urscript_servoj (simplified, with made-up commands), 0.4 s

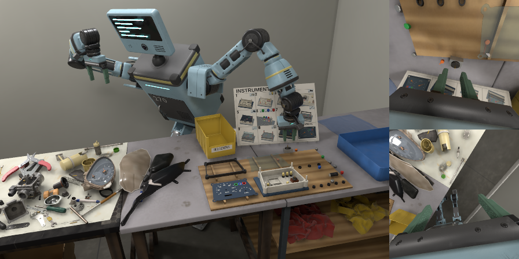R joints 149 40 -71 108 -57 115 -100, 393 -180 376, 0 0 -100, 0 -100 0, 110. L joints 42 139 -93 107 -32 39 -32, 20 668 88, -22 -6 -97, 54 -84 -7, 30. Torso joints 326. Base. Camera 1243 1065 792, -70 -55 -46, -59 81 -7
right: servoj([2.6007, 0.6909, -1.2467, 1.8868, -0.9894, 2.0030, -1.7538])
right: rq_move(0)
left: servoj([0.7248, 2.4193, -1.6161, 1.8651, -0.5666, 0.6884, -0.5528])
left: rq_move(186)
set_torso([0.326])
set_base([0.000, 0.000, 0.0000])

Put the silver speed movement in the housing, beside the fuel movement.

left: servoj([0.7159, 2.3686, -1.6394, 1.8695, -0.5795, 0.6335, -0.5435])
